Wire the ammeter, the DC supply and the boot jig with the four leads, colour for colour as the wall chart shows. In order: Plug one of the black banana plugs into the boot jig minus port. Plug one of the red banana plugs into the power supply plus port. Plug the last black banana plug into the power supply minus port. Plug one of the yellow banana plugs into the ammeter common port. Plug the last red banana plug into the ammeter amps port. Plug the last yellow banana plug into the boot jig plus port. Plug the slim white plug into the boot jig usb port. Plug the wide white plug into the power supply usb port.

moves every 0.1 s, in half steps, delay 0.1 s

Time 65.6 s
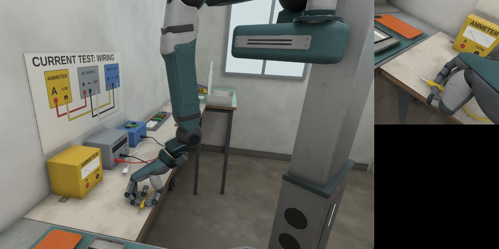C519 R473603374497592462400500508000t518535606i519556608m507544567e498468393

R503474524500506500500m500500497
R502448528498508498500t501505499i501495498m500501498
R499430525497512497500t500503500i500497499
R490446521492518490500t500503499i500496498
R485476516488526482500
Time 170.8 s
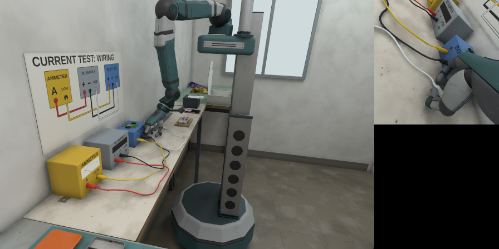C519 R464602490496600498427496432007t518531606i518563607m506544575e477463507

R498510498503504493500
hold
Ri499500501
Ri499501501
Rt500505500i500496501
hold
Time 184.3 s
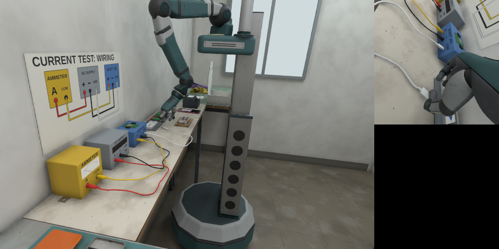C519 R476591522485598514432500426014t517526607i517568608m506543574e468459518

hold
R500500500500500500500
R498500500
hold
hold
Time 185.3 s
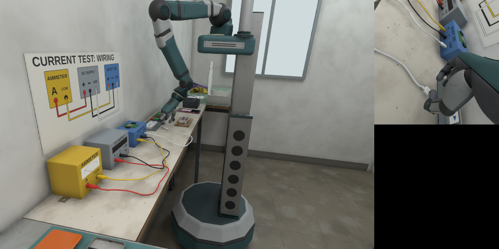C519 R476596522485598514432500427014t517526607i517568608m506543574e468463518

R502530498
R502526500
R500516500
hold
hold
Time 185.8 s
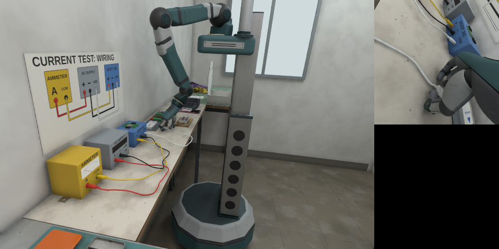C519 R477603522486598513432500427014t517526607i517567607m506543574e469470518

hold
Rt500505500i500496501
hold
Ri500496501
R502504502i500495501
Rt500502500
Rt500498500i501495501
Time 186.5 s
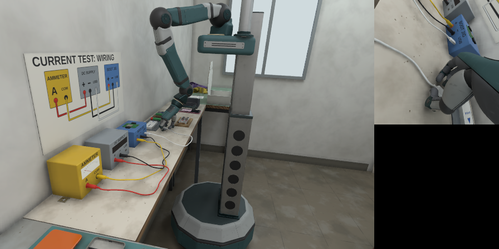C519 R476603521486598513432500427007t517531607i518563607m506543574e469470518

Rt500496500i501495501
hold
Ri500495501
Ri500495501
hold
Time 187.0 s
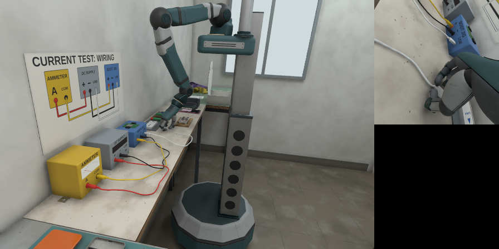C519 R476603521486598512432500427007t517528607i519557608m506543574e469470518

Ri501495500
Rt500502499i500499499
Rt500505498i500497498m500500498
Rt501507498i501496498m500500497
Rt501506498i501496498m500500497
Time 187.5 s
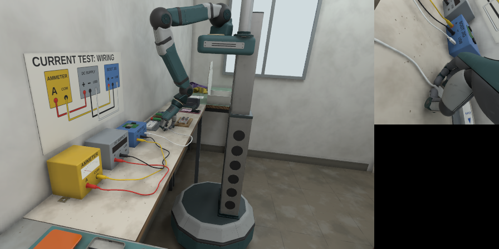C519 R477603521486598513432500427003t517530606i519553606m506543574e469470518

Rt501505499i501496499m500500497
Rt500505499i500496499m500500497
Rm500500497
R500502502t500505498i501494499m500500497
Ri501494498m500500497
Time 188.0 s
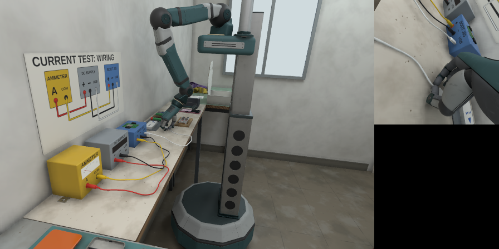C519 R477603521486598513432500427000t518535606i519551606m506543569e469470518

Rt500506497m500500497
Ri500494497m500500497
hold
Rm500501498
R504498499500498500500
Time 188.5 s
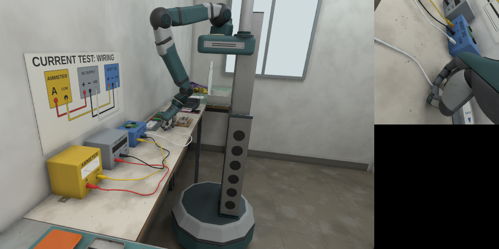C519 R477603521486598513432500427000t518535606i519550607m506544565e469470518

R512486491500494500500t500507497i501493497
R517464484500490500500i501494497m500501499
R518436480500488500500t500505498i501496498
R513422465503486497500t500504498
R504422442507480494500t500505498i500495497m500500501
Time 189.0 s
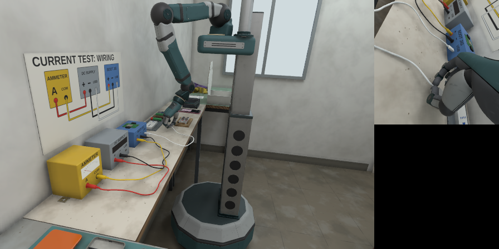C519 R480596519485598512436500423000t518535607i520550608m506545563e471464514

R496428423512474491500t500506497
R492434416516474488500t500505498
R492442414511476494500
R493450409499476504500t500506497
R490466406490476512500t500505498
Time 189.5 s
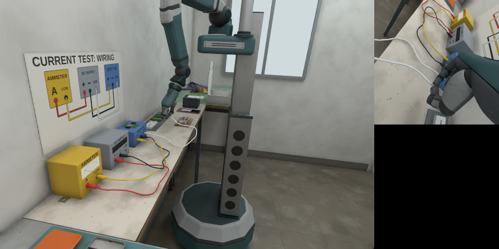C519 R478578501488598519453511412000t518535607i519550608m506545564e482436505

R486482399491478514500i501496497
R481496392492480512500
R478504390492480512500m500499501
R479508392492482512500i501495497
R479512394492484512500t500506497i501494496
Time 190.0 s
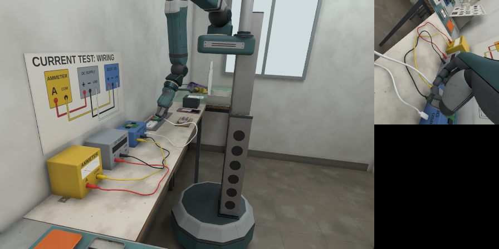C519 R473574475475596509470501405000t518535607i519550608m506545564e491433498

R474524399492486510500m500501499
R468542407494490510500t501507496i502493495
R462558416496492509500t501508496i502492495
R458568427496494509500m500500499
R459572441497496507500
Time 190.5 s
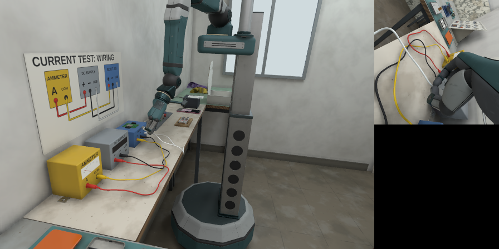C519 R465582450466594501481495402000t518535607i519550608m506545563e494446493

R462572455497498505500
R467564470499500504500t501509496i502492494
R477552489
R485536499
R495516503498502500500
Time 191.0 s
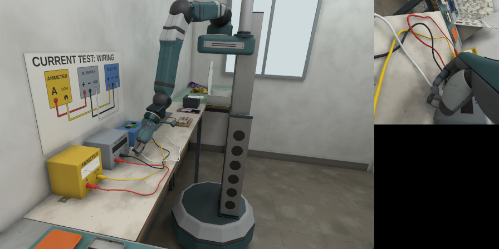C519 R456597439463593500484493402000t518535607i519550608m506545563e493467493

R498504502t500506497i501494496
Rt500504498i501495497
Rm500500501
R496502501504496501500m500500502
R492504500513490503500
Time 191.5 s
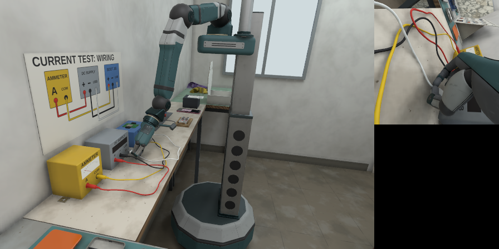C519 R455601440462593500483493402000t518535607i519550608m506545563e493470494

R489504498515488505500
R492502500
R492500502t500505498
R490498502500502500500
hold
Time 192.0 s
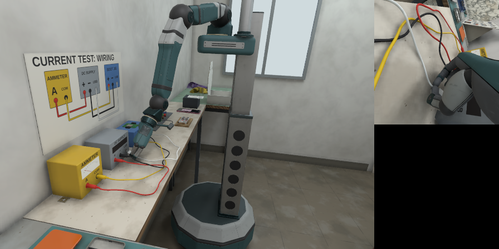C519 R453601440460592505489500401000t518535607i519550608m506545564e492470494

R496500501i501495496
Rt500506497i501494496m500500499
Rt501507497
Rt501508496i502493495
R498496498t501509496i502492494m500500499
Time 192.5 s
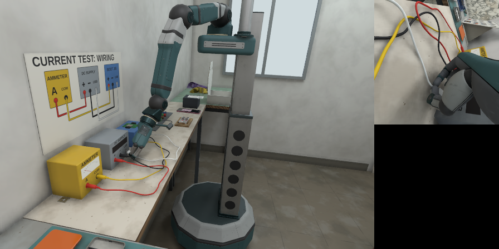C519 R452601440460592505488500401000t518535607i519550608m506545564e492470494

R499490496
R501484496
R502482500500500500500
R502484502
R501486504
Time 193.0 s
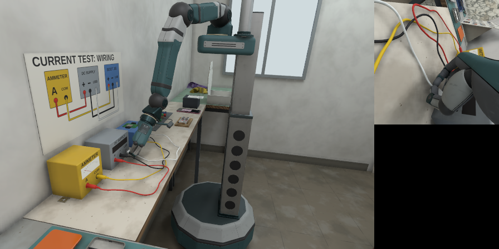C519 R452599439460592505489500401000t519535607i519550608m506545563e492468494

R501486504
R501484504
hold
R498494502
hold
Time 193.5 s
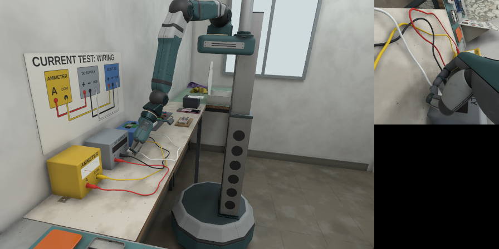C519 R453596440460592505489500401000t519535608i519550608m506545563e492465494

hold
hold
R497498503
R494498501
R492498502
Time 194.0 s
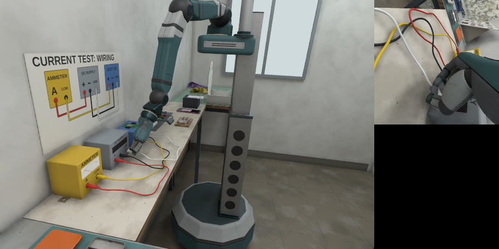C519 R453596440460592505489500401000t519535608i519550608m506545563e492464494

R490498502500502500500
R491498504
R490498502
R490500502
R488500501
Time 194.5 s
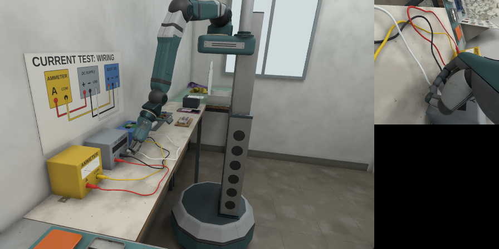C519 R452596441460592505488500401000t521534608i519550607m506545563e491464494

R488498501498502500500
R488498501
R488498501
R488498501
R492500500500500500500
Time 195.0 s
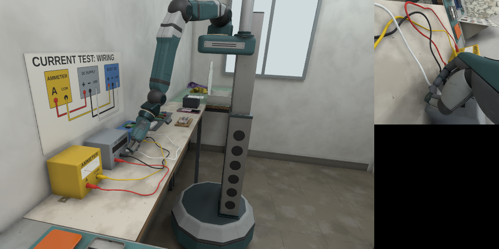C519 R450596441460592505487500401000t522534608i520549606m506545563e491465495

hold
hold
R496500499
R500500498
hold
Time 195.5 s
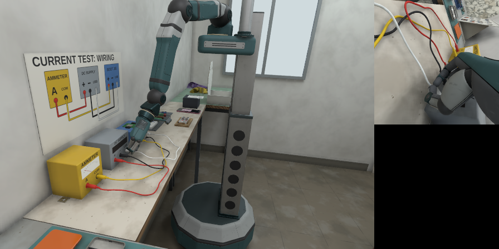C519 R450596441460592506487500401000t522534608i520549606m506545563e491465495

hold
Rt497508495i501495497m500500501
Rt496503497i499504500m500498503
R500500498t496495498i498514501m500500506
Rt496493499i498516501m500499507
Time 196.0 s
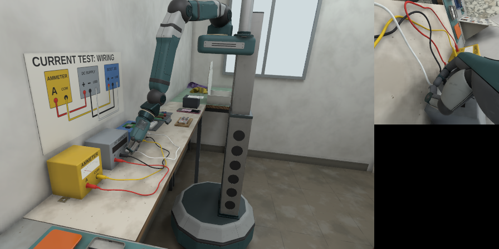C519 R450596441460592505487500401000t521535607i519551606m507544565e491465495

Rt496492501i498515501
Rt496492502i499507501m500500502
Rt496494501m500500504
R500500500
R498500500t496496500
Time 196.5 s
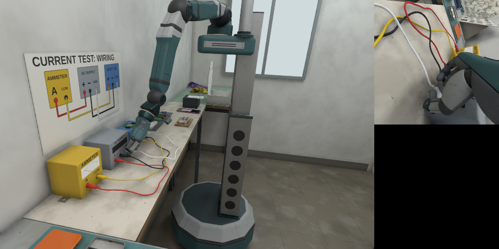C519 R450596441460592505487500401015t517525607i517567608m507543572e491465495

Rt500501500
Rt501503500
Rt502503500
hold
hold
hold
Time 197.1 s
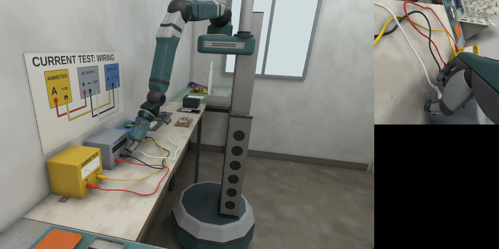C519 R450596441460592505487500401014t517526607i517567608m507543574e491465495

R502500500
Ri500500499
R502500500
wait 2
R512480499500498500500t499494500i499506501
R526458496500496500500t498491500i499511500
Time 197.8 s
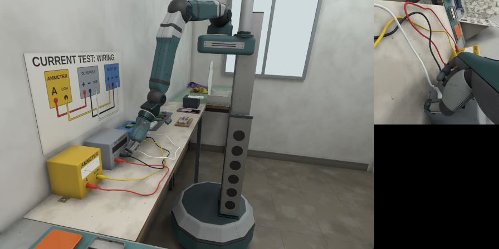C519 R450596441460592505487500401014t517526607i517567607m507543574e491465495

R538436494500494500500t498491500i499510500
R549430498500492500500t499494500
R566434502502488500500t500497500
R584444511502486500500
R595450514502484500500
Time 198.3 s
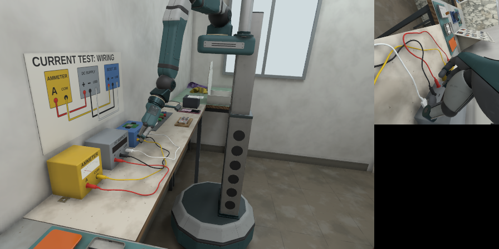C519 R463580440460592502495500400029t516516607i516578607m507543574e495449492

R600456517502484498500
R600456517502484498500
R600456519502482498500
R599456522502482500500
R593458523502482500500
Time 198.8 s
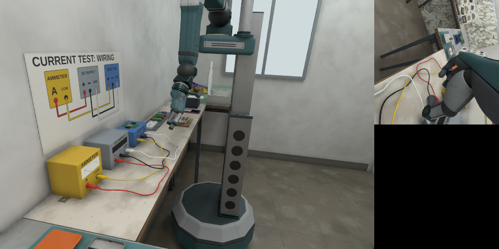C519 R488569444460592497509501400029t516516607i516578607m507543574e507433489

R561474516
R526490505
hold
hold
R502500502500500500500
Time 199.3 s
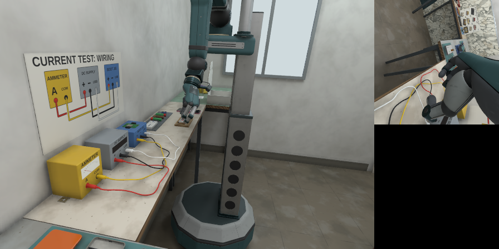C519 R498564446461592495516501401029t516516607i516578607m507543574e514426489

R502500502
hold
hold
hold
hold
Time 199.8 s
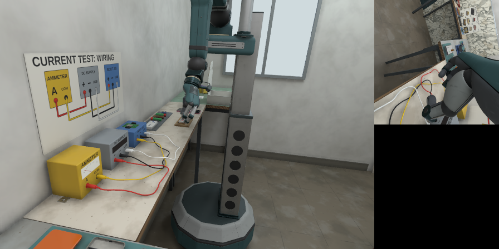C519 R498564446461592495516501401029t516516607i516578607m507543574e515426489

hold
hold
hold
hold
hold
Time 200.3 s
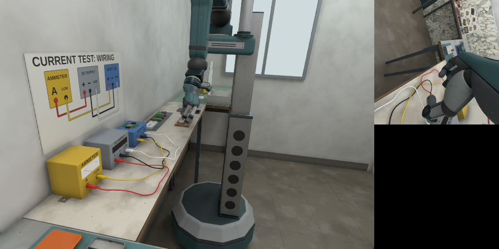C519 R498564446461592495516501401029t516516607i516578607m507543574e515426489

done
